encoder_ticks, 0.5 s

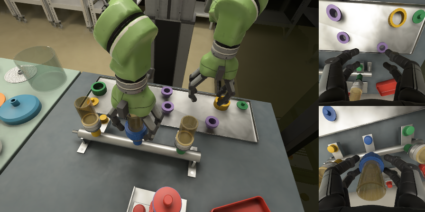R joints -22 39 14 50 134 129 78, 606 17 138, 0 0 -100, 21 98 0, 56, tips 19 -35 146, 18 36 146, -18 36 146, -18 -36 146. L joints 0 -25 72 64 124 143 34, 457 200 145, 0 0 -100, -1 100 0, 60, tips 18 38 146, 18 -38 146, -18 -38 146, -18 38 146. Torso joints 838. Base. Camera 846 106 518, -64 -9 -76, -18 98 4
1795,2487,2209,2616,3572,3513,2935,56,19,-35,146,18,36,146,-18,36,146,-18,-36,146,2051,1759,2869,2777,3454,3676,2437,60,18,38,146,18,-38,146,-18,-38,146,-18,38,146,838,0,0,2048

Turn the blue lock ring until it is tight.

1795,2462,2287,2545,3586,3487,2186,56,19,-36,147,18,37,146,-18,36,146,-18,-37,146,2051,1759,2869,2777,3454,3676,2437,59,18,38,146,18,-38,146,-18,-38,147,-18,38,146,838,0,0,2048
